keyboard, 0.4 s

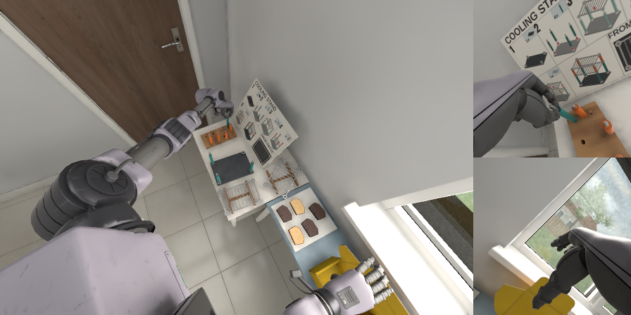R 339 594 -83, 65 74 16, 66 -65 37, 96, tips 15 -12 123, 26 105 124, 5 106 125, -16 106 122, -40 102 103. L -54 808 654, 0 100 0, -83 0 -56, 0, tips 14 -36 124, 21 -54 125, 5 -43 72, -11 -40 64, -27 -38 58. Base. Head 55 65. Camera 1722, 0 90 43, 100 0 0

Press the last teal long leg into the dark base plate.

L> r11 thumb 0 -7 -2 index 0 6 -2 middle 0 0 -3 ring 0 0 -2 little 0 0 -3
